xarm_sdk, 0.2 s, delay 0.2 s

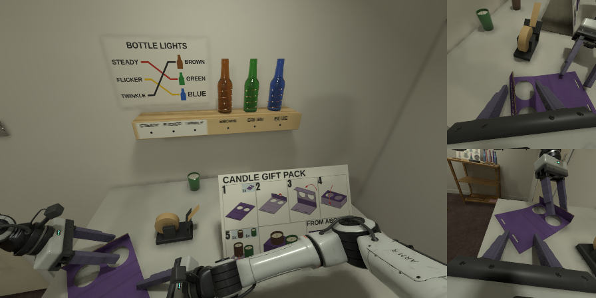R 414 103 818, 32 82 -48, 93 -36 2, 66. L 574 177 847, 14 -63 -77, -95 -29 7, 76. Base. Camera 154 -34 1361, 82 -32 -47, -36 -93 0
right.set_servo_cartesian([414.1, 103.1, 818.0, 177.6, -61.6, 71.2])
right.set_gripper_position(436)
left.set_servo_cartesian([573.9, 176.8, 847.4, 174.7, -39.8, -69.6])
left.set_gripper_position(504)
base.move(0.0, 0.0, 0.0)

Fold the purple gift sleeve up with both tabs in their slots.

right.set_servo_cartesian([414.5, 100.7, 807.2, 179.9, -60.0, 68.7])
right.set_gripper_position(435)
left.set_servo_cartesian([566.0, 205.1, 825.8, 171.9, -39.9, -67.9])
base.move(-0.1, 0.0, 0.0)
